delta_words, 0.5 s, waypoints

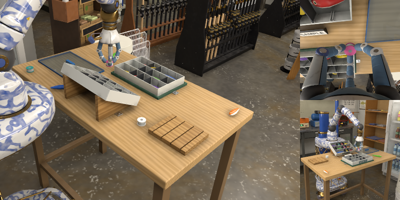R -142 563 1199, -1 100 0, -20 -1 98, 27, tips 0 -21 146, 19 11 146, -18 11 147. Base. Camera 647, 3 53 85, 100 -6 0

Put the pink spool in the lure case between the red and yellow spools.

R right 132 away 14 ccw 4 close 14t500508497i488493494m512493494 B500500500
